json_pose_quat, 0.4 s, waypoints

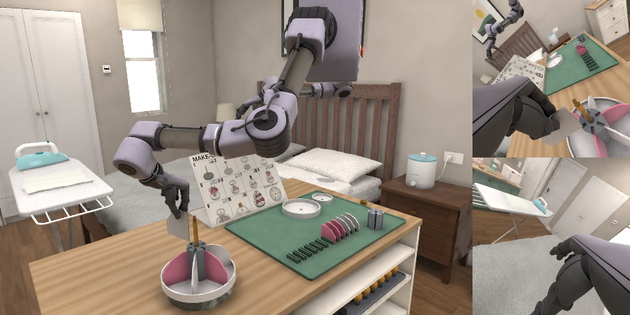R 439 -412 345, 19 2 -98, 98 -7 19, 96, tips 15 -12 123, 26 105 124, 5 106 125, -16 106 122, -40 102 103. L 352 447 224, -1 -7 -100, 26 96 -8, 0, tips 15 -39 124, 21 -53 126, 5 -53 125, -12 -43 55, -28 -40 50. Base. Camera -97 1158 603, 35 -90 -26, -94 -35 -4
{"right": {"position": [0.439, -0.412, 0.345], "rotation": [0.059, 0.728, 0.678, 0.075], "gripper": 0.096, "thumb": [0.015, -0.012, 0.123], "index": [0.026, 0.105, 0.124], "middle": [0.005, 0.106, 0.125], "ring": [-0.016, 0.106, 0.122], "little": [-0.040, 0.102, 0.103]}, "left": {"position": [0.352, 0.447, 0.224], "rotation": [0.002, -0.130, -0.991, 0.038], "gripper": 0.000, "thumb": [0.015, -0.039, 0.124], "index": [0.021, -0.053, 0.126], "middle": [0.005, -0.053, 0.125], "ring": [-0.012, -0.043, 0.055], "little": [-0.028, -0.040, 0.050]}, "base": [0.000, 0.000, 0.000]}

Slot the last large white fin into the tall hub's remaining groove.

{"right": {"rotation": [0.059, 0.728, 0.679, 0.074]}, "left": {"position": [0.349, 0.446, 0.179], "rotation": [0.017, -0.103, -0.994, 0.039], "thumb": [0.017, -0.056, 0.117], "index": [0.020, -0.041, 0.121], "middle": [0.005, -0.047, 0.122], "ring": [-0.012, -0.042, 0.056], "little": [-0.027, -0.040, 0.051]}}
